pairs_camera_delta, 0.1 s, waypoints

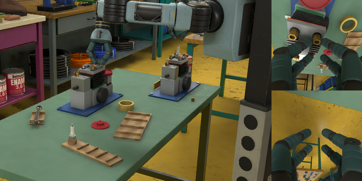R 218 -275 2176, 4 81 58, -97 -10 21, 19, tips 19 -18 131, 19 17 131, -19 17 131, -19 -17 131. L -153 -122 1790, -10 99 3, 97 10 -20, 15, tips 19 15 131, 19 -16 131, -19 -16 131, -19 15 131. Base. Camera 648, 3 -95 -32

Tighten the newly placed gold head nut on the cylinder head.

R: position x=+0 y=+0 z=+0 rotation rx=-0.1 ry=-0.4 rz=-0.1 grip=-1 thumb thumb_x=+0 thumb_y=+0 thumb_z=+0 index index_x=+0 index_y=-1 index_z=+0 middle middle_x=+0 middle_y=+0 middle_z=+0 ring ring_x=+0 ring_y=+1 ring_z=+0 | L: position x=+0 y=+0 z=+0 rotation rx=+0.0 ry=+0.1 rz=+0.0 grip=-8 thumb thumb_x=+0 thumb_y=-4 thumb_z=+0 index index_x=+0 index_y=+4 index_z=+0 middle middle_x=+0 middle_y=+4 middle_z=+0 ring ring_x=+0 ring_y=-4 ring_z=+0 | base forward=+0 left=+0 turn_left=+0.0
